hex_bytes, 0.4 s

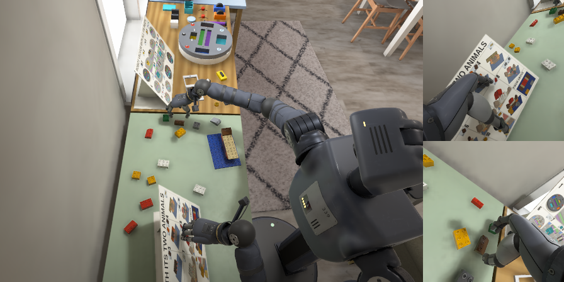R -75 1091 864, 0 100 0, -100 0 9, 59, tips 15 9 124, 24 84 125, 7 83 125, -10 40 66, -22 39 60. L 48 957 261, 0 100 0, 94 0 -34, 96, tips 15 12 123, 21 -106 124, 4 -106 125, -13 -107 122, -28 -104 102. Base. Camera 1159, 6 83 55, 100 -8 0

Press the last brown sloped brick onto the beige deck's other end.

7F981A86380080080061D800800800800800800800800800800800800800800800800800800800800800000800800800800800800800800800800800800800800800800800800
